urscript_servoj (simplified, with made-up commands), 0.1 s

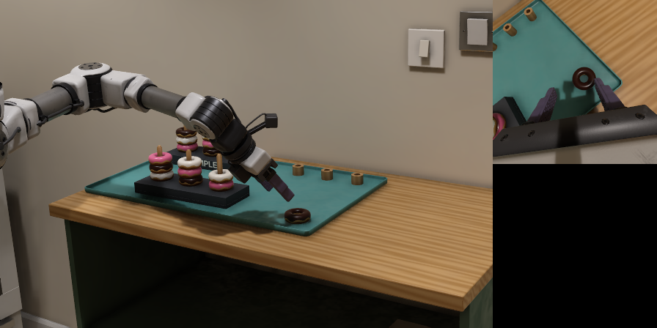R joints -29 96 92 115 124 78 -82, 769 -236 74, 62 -11 -78, -17 -98 0, 68. Torso joints 600. Camera -260 -1463 624, 59 76 -29, 78 -62 -5
servoj([-0.5077, 1.6746, 1.6141, 2.0120, 2.1663, 1.3540, -1.4266])
rq_move(97)
set_torso([0.600])

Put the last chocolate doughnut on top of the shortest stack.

servoj([-0.4668, 1.6596, 1.6302, 1.9862, 2.1836, 1.3365, -1.4153])
